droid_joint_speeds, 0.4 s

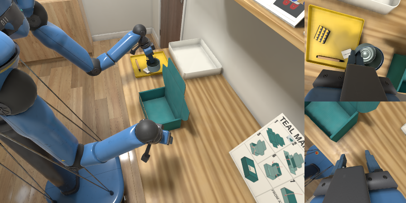R joints 14 2 125 23 -108 -60, 477 -231 145, 37 30 -88, 81 -57 15, 60. L joints 15 22 97 3 -100 -14, 597 346 122, 30 3 -95, 1 -100 -3, 6. Torso joints 677. Base. Camera 323 -628 867, 18 64 -75, 96 -28 -2

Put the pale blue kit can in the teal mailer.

[0.00, 0.00, 0.00, 0.00, 0.00, 0.00, 0.36, -0.37, -0.34, 0.56, -0.10, -0.21, 0.34, 0.95, 0.000, 0.000, 0.000, 0.000]
